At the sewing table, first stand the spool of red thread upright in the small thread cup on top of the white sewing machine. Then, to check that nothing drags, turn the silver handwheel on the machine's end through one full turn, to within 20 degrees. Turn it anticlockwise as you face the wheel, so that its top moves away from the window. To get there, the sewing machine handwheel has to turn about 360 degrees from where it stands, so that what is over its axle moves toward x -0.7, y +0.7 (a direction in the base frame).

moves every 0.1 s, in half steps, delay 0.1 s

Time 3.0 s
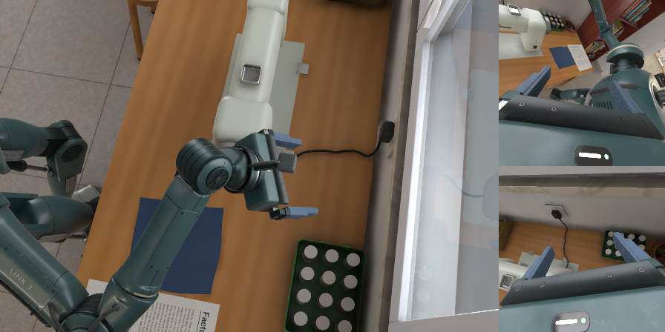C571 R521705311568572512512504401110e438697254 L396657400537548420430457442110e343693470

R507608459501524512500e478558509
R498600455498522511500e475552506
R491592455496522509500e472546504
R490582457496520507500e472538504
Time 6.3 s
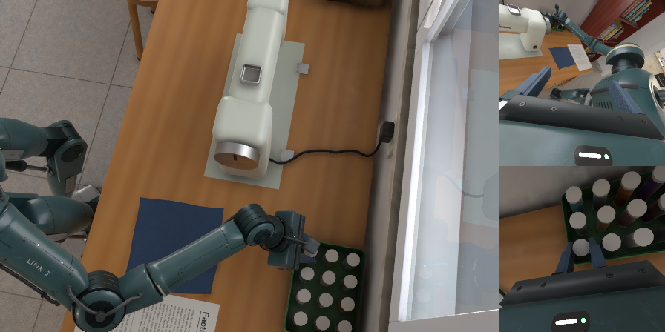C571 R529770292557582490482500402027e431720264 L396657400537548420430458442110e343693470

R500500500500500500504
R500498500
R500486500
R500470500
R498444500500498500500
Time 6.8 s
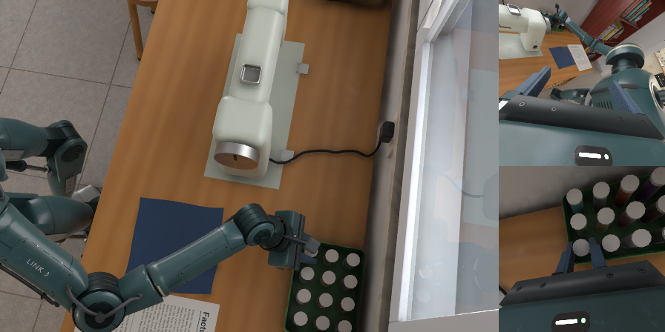C571 R529767292557582490482500402027e431719263 L396657400537548420430457442110e343693470

R499422502500492500500
R496406509500484500500
R492402518500478500500
R490400527500474500500
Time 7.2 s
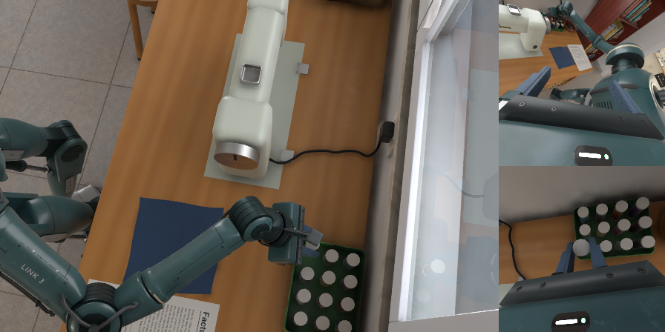C571 R528747295558581496493500400027e432711257 L396657400537548420430457442110e343693470

R489402531500474502500
R487400532500474502500
R485402532500474500500e518470498
R482406539500474500500
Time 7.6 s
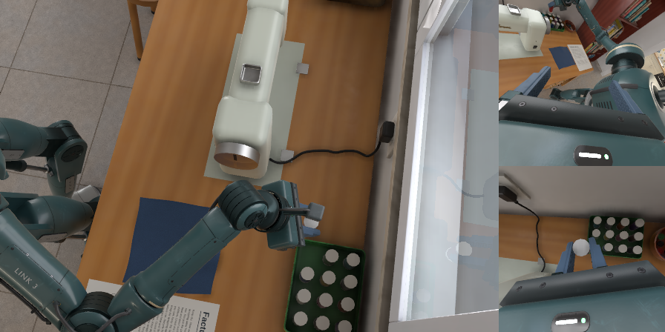C571 R525725302558581508513500401027e436702254 L396657400537548420430458442110e343693470

R480410548500474500500
R473420560500474500500
R467430569500474500500
R462446583500474500500
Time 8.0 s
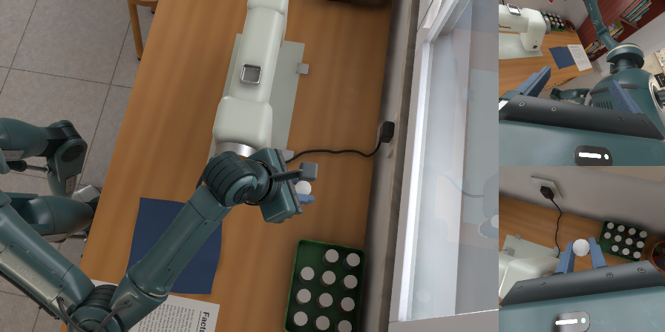C571 R519707315555581519533500406027e441698258 L396657400537548420430457442110e343693470

R459460590500474502500
R456474592500474502500
R453486597500474500500
R453496597500474500500
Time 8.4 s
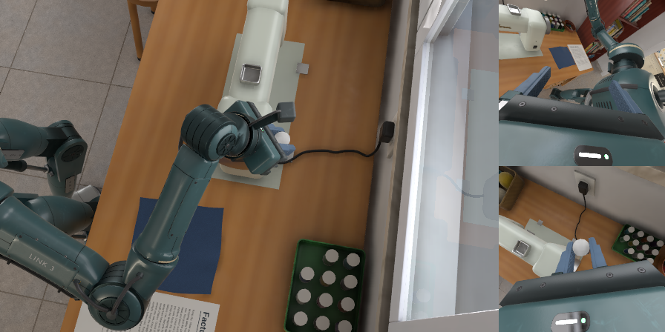C571 R509700335550582529551499414027e448699268 L396657400537548420430458442110e343693470

R456502592502476500500
R461506579502484500500
R471504560500492500500e510516545
R485502532
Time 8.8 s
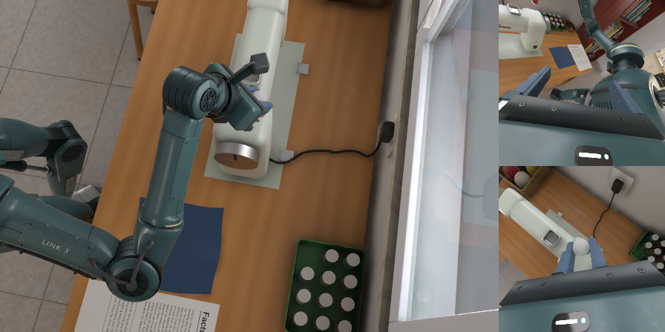C571 R501701353546581536562499421027e451702279 L396657400537548420430457442110e343693470

hold
R500500500
hold
R500500502
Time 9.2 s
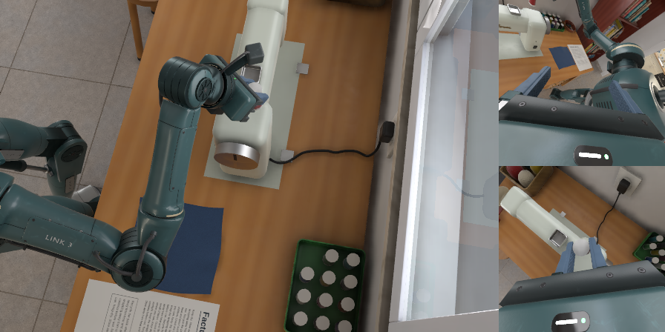C571 R500701354546582536562499422027e451702280 L396657400537548420430458442110e343693470

R498502517502500501500
R496502534
R495500550
R494500561502500501500
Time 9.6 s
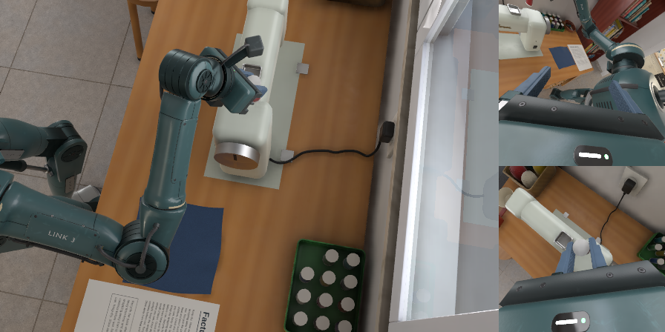C571 R499701361545582536562501422027e453703286 L396657400537548420430457442110e343693470

R495508565
R496516561502500501500
R495524540
R498528517
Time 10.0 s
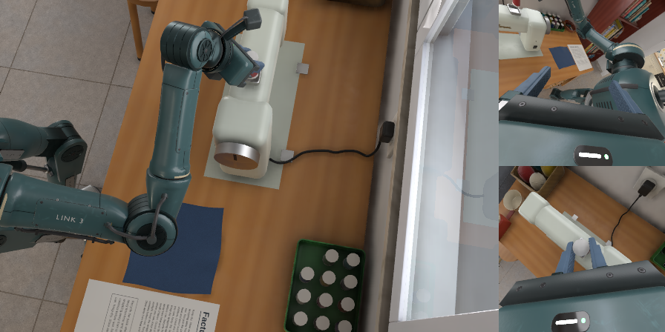C571 R498705373544582537562503422027e454704295 L396657400537548420430457442110e343693470

R499524504
R500520500
R500514500
R500512498
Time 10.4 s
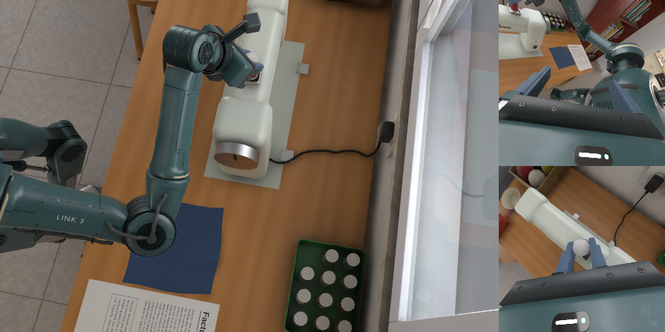C571 R498709374544582538562503422027e453706294 L396657400537548420430458442110e343693470

hold
hold
hold
R500502500
R500502500500500500510
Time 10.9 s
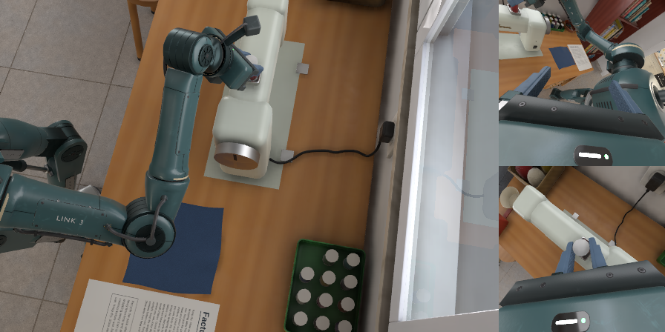C571 R498710374544582538562503422027e453707294 L396657400537548420430457442110e343693470

R500502500500500500508
hold
hold
R498496499500500500520
R490478494502500501500
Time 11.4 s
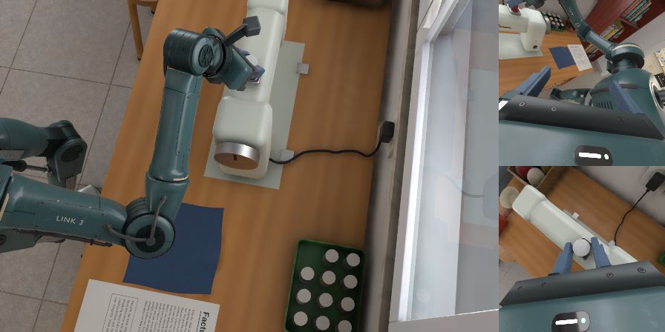C571 R498710374544582538562503422038e453707294 L396657400537548420430457442110e343693470

R482458486507500504524
R472446476519502512500
R468446468528504516514e491506471
R471464453529504520500e481518455
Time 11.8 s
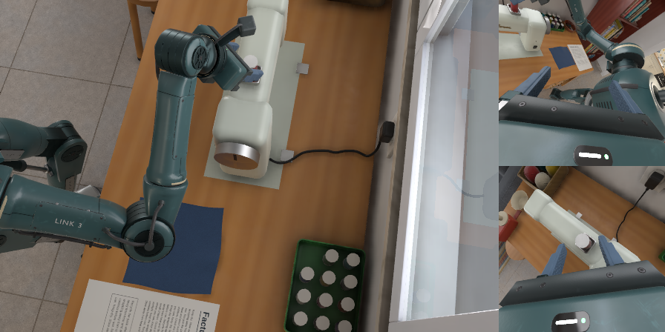C571 R493701370540580546561515422066e452706289 L396657400537548420430457442110e343693470

R472482443531504519508e469526437
R475494436531504519500e458532428
R476500434531504519507e449534432
R478502433531504519500e443538439
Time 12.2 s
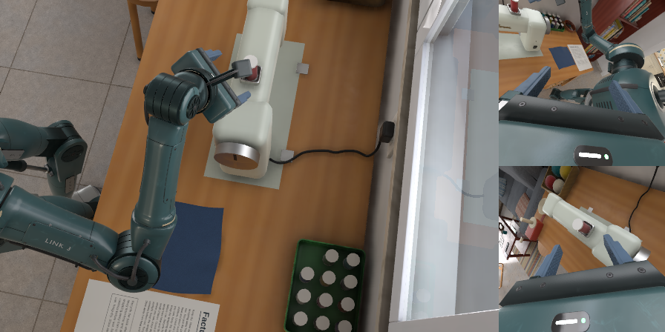C571 R487697357530572563554542427082e443713275 L396657400537548420430457442110e343693470

R478504433531504519508e438544453
R481504435531504519500e437548467
R483506434531504519508e436550482
R483514436529504520500e436552497
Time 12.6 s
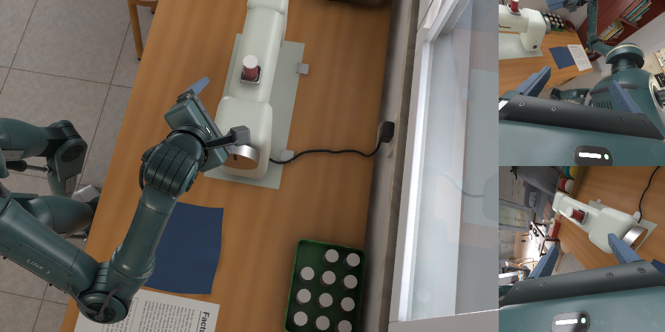C571 R482697341523558578544565439097e429723267 L396657400537548420430457442110e343693470

R487524435531504519506
R493536442531504519500
R499548451531504519500
R504556466531502519500
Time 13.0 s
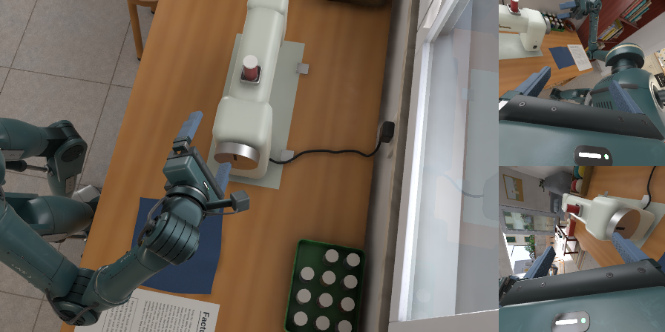C571 R480703327519540590531584456107e414734269 L396657400537548420430457442110e343693470

R510564479531502519500
R516566488529504520500
R518566498529504518500e471528544
R520566506531504517500
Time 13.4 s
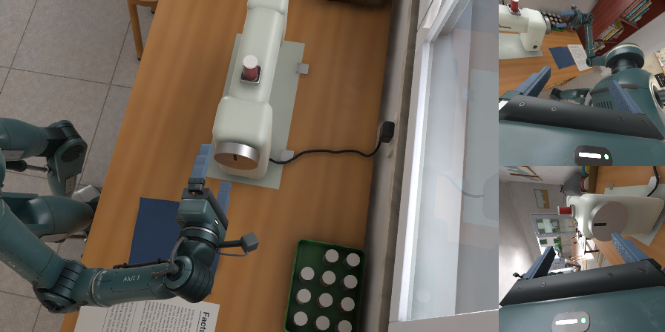C571 R482717323517520596517596477107e406741277 L396657400537548420430457442110e343693470

R521564510531504517500
R519556510524504515500
R514544509515504511500
R510524506508502506500
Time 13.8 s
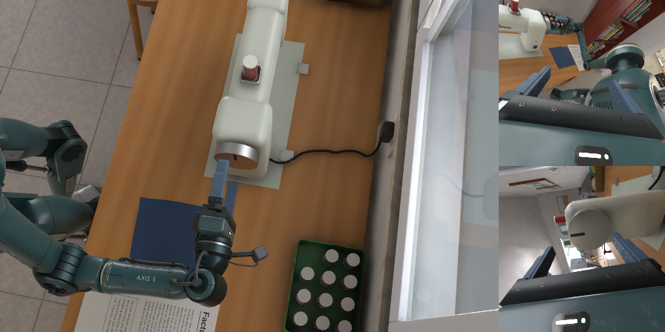C571 R486731325518502598505600497107e404744284 L396657400537548420430458442110e343693470

R505508503
hold
hold
R503500514
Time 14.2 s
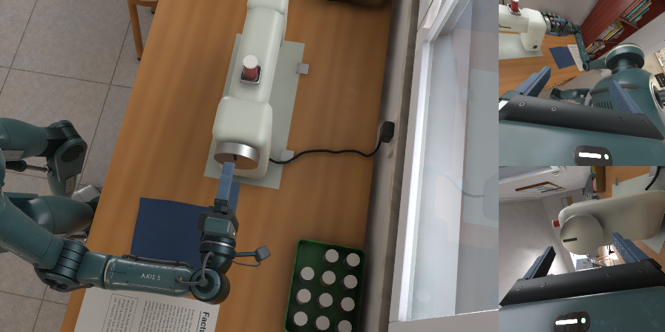C571 R487733325519500598504600500107e404744284 L396657400537548420430458442110e343693470

R509500529500500500497
R509498539
R509500539
R507500529e507504521
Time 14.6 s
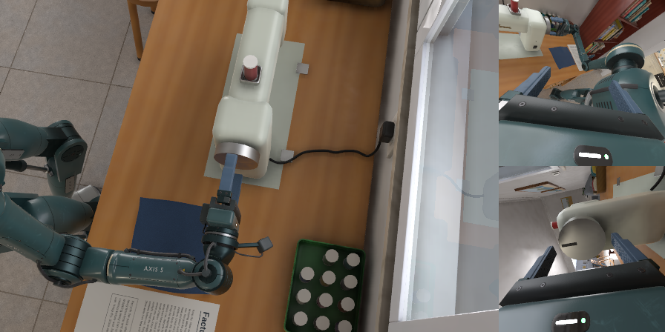C571 R489733332519500598504600500104e405745288 L396657400537548420430457442110e343693470

R503500520500500500480
R502500510500500498500
R500498502499500496500
R500498500
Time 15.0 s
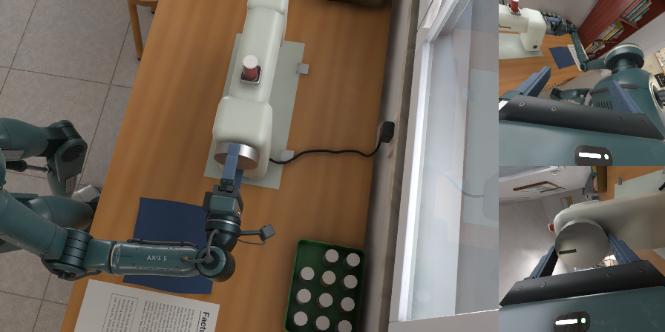C571 R490733335518500598504600499090e406745290 L396657400537548420430457442110e343693470

hold
R500498500500500500492
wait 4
R500496500
hold
hold
R500496500495500468500
R500496500488500433500
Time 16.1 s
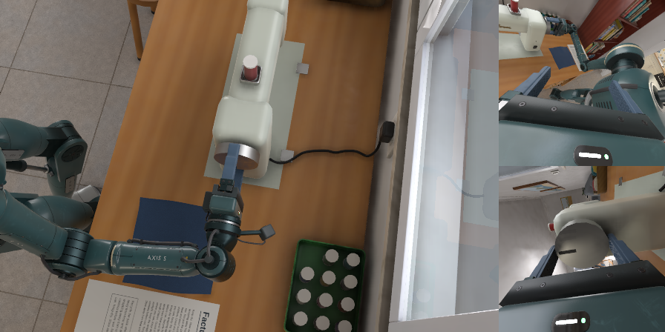C571 R490733335519500598514599497090e406745290 L396657400537548420430457442110e343693470

R500496500484500413500
R500496500483498401500e503500512
R500496500482498395500
R502496500484498395500
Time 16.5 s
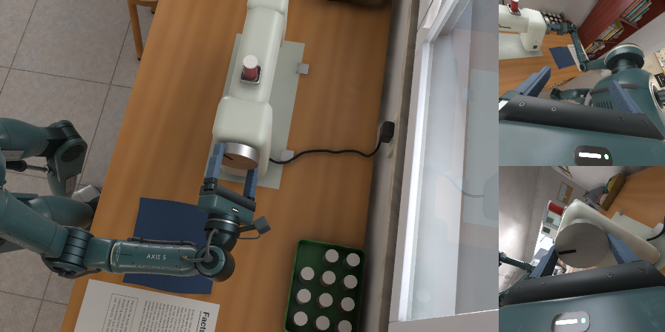C571 R489733336519501598576563484090e406745291 L396657400537548420430457442110e343693470

R502496500484498395500
R502496500483496393500e507500511
R502496500483496393500
R502496500483494393500
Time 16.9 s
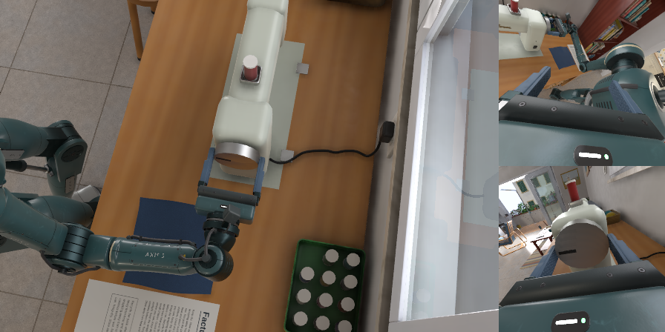C571 R489733336520501598597485480090e405746293 L396657400537548420430457442110e343693470

R502496500481494393500
R502496500481494393500e512498507
R502496500480494396500
R504496499480494398500
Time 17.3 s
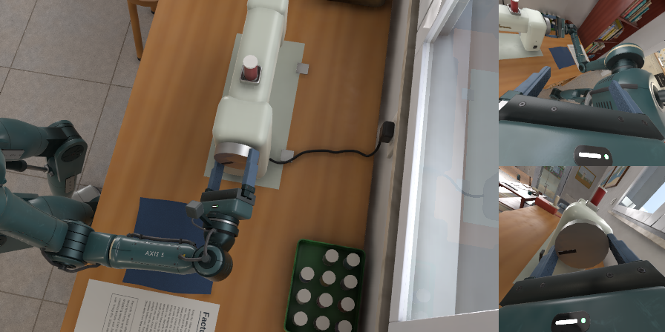C571 R489733336520499598555417488090e405746295 L396657400537548420430457442110e343693470

R504496499482496414500
R504496499485498438510
R504496499492498465507e507498503
R502500500495498489500
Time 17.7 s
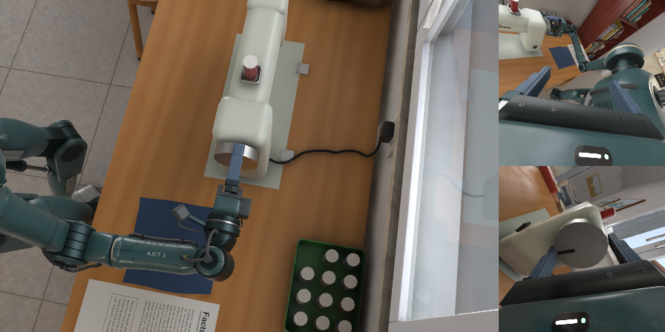C571 R490732336519499598509400497097e407746295 L396657400537548420430457442110e343693470

hold
R498502500499500506506
R498502500506500534500
R498502500511500563500
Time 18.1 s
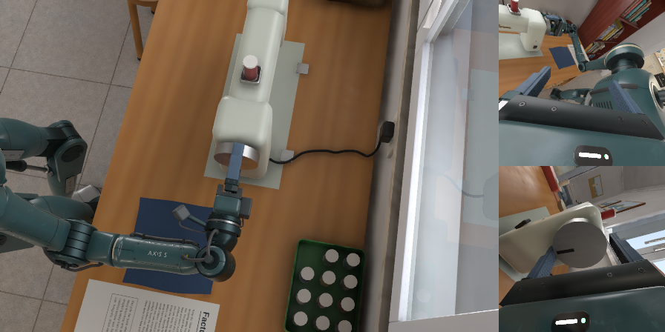C571 R490732336519500598519402496103e407746295 L396657400537548420430457442110e343693470

R500500500514500585500
R500500500517500599500e500500500
R500500500521502606500
R500500500521502606500
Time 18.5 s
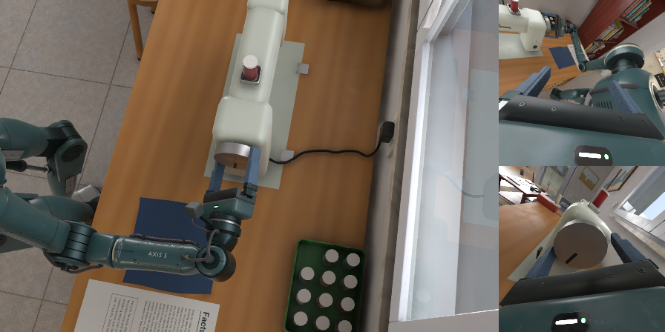C571 R490732336519500598584449484103e407746294 L396657400537548420430457442110e343693470

R500500500518500605500
R500500500518500605500e499498496
R500500500519502607500
R500500500519502607500
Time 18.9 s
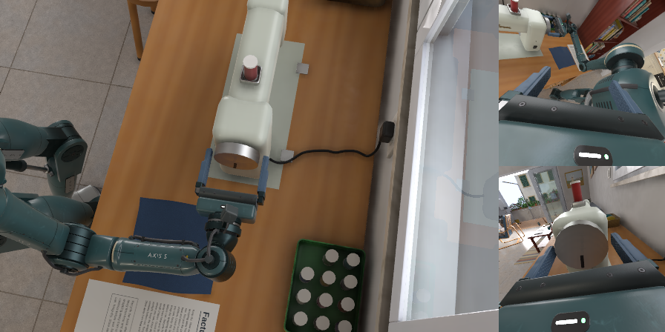C571 R490732336519500598597518482103e406745292 L396657400537548420430457442110e343693470

R500500500519502607500e499500496
R500500500520502604500
R500500500521502606500
R500500500519500607500
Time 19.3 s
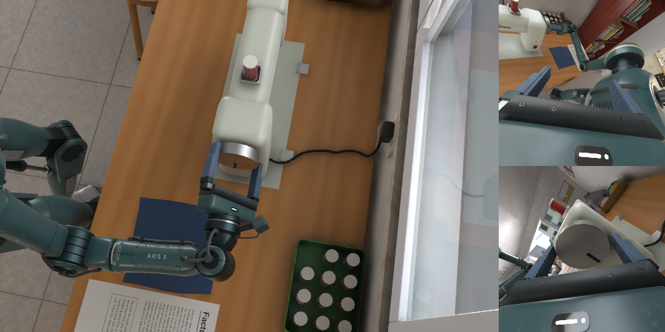C571 R490732336519500598553584490103e406745291 L396657400537548420430457442110e343693470

R500500500519500607500e501500496
R500500500520502602500
R500500500516502585500
R500500498511500563481
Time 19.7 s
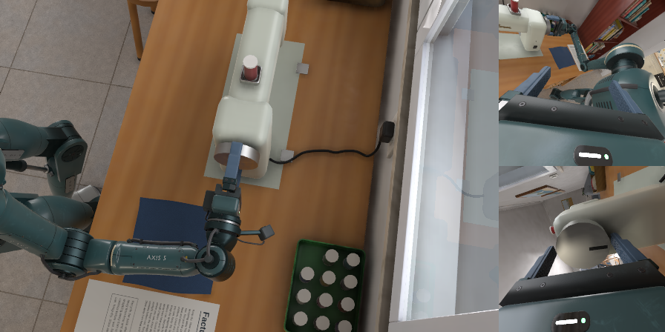C571 R490733336519500598481598504103e406745289 L396657400537548420430457442110e343693470

R500500500506500534500
R500500500502500508500
R500496500
hold
